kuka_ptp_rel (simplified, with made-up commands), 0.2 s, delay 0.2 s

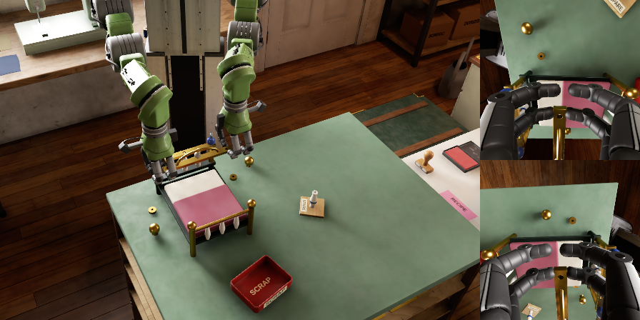R joints -19 10 52 47 126 141 -61, 550 -40 179, -1 0 -100, -91 -42 1, 8, tips 18 -17 128, 18 8 127, -18 15 130, -18 -14 130. L joints -7 -26 77 61 58 -145 -90, 456 154 179, 0 0 -100, 90 43 0, 8, tips 18 17 129, 18 -7 127, -18 -15 130, -18 15 130. Torso joints 836. Base. Camera 1484 97 1117, -72 5 -69, 4 100 3

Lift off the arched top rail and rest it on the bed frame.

R: PTP_REL {A1 -0.19, A2 5.39, A3 -7.59, A4 -1.84, A5 4.47, A6 -6.91, A7 4.66}
R: GRIP(8.2)
L: PTP_REL {A1 1.05, A2 4.38, A3 -6.36, A4 -0.36, A5 -3.57, A6 4.78, A7 -4.61}
L: GRIP(8.0)
